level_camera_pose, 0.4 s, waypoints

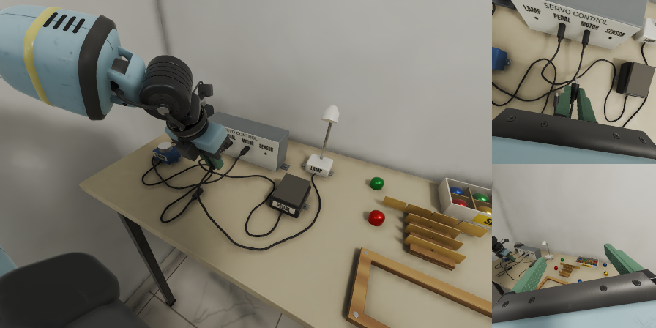R 393 12 -119, 13 7 99, 98 -18 -12, 110. L -71 309 399, 21 92 34, 86 -1 -51, 13. Base. Head 33 38. Camera 1241, 0 62 79, 100 0 0
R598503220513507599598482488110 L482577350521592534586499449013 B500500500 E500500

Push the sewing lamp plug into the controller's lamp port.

L471579376521591535586499450000
